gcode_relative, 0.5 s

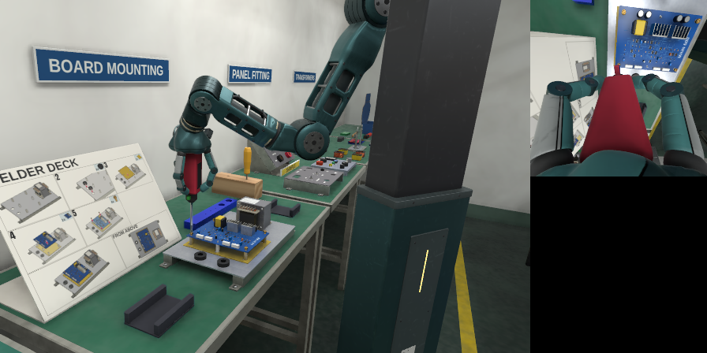R 229 386 988, 1 -2 -100, -98 -22 -1, 39, tips 0 -31 151, 25 14 151, -20 12 151. Base. Camera -623 646 1270, 84 -47 -27, -47 -88 6

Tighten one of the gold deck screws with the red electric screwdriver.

G91 G1 X0.1 Y-0.6 Z-6.3 A0.0 B0.0 C0.0 S24.4
M100 (index) 0.0 0.5 0.8
M100 (middle) 0.1 -1.1 -2.2
